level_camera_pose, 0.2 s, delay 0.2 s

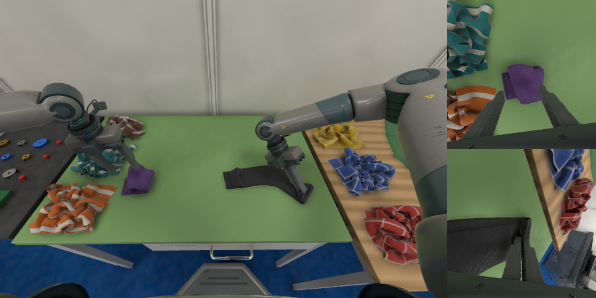R 285 547 295, 52 68 -51, 49 -73 -48, 4. L -341 467 330, 8 100 2, 99 -8 14, 70. Base. Head 0 48. Camera 1372, 0 75 67, 100 0 0
R571637324552568449549427452004 L415617333508600502599492514070 B500500500 E500500

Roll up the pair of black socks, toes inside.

R571637324552568449549427452003 L415617333508600501599492514070
